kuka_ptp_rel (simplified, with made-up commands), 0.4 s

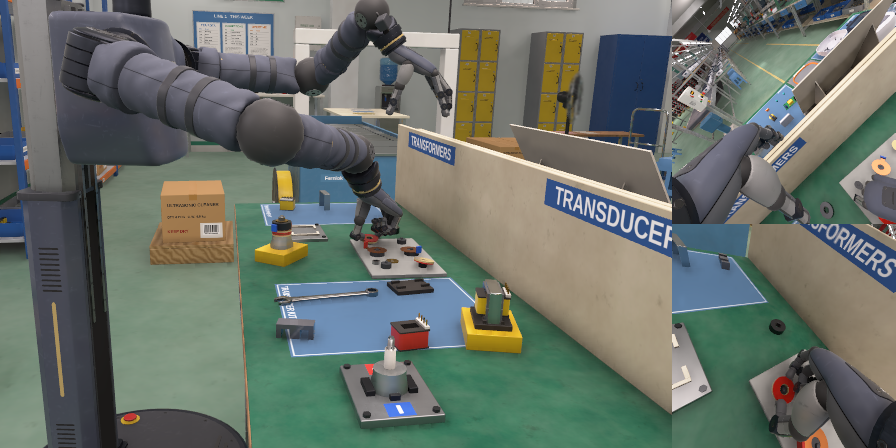R joints 74 28 -95 95 63 -46 37, 520 13 15, -16 9 -98, 75 66 -6, 19, tips 17 24 107, 17 72 108, 7 44 70, -10 40 62, -21 39 56. L joints 86 25 -63 92 53 -97 55, 617 89 283, 0 0 -100, -100 0 0, 96, tips 15 12 123, 21 -106 124, 4 -106 125, -13 -107 122, -28 -104 102. Torso joints 659. Base. Camera 463 -1218 358, -1 97 -24, 100 2 2

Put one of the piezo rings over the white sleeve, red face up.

R: PTP_REL {A1 2.06, A2 4.91, A3 1.30, A4 4.07, A5 2.78, A6 -1.55, A7 -2.24}
R: GRIP(3.7)
R: SET_middle({middle_x 0.0, middle_y 0.1, middle_z -2.9})
R: SET_ring({ring_x 0.1, ring_y 0.0, ring_z -2.9})
R: SET_little({little_x -0.5, little_y -0.7, little_z -0.9})
L: PTP_REL {A1 0.07, A2 -0.15, A3 -0.05, A4 -0.03, A5 -0.04, A6 -0.10, A7 0.08}
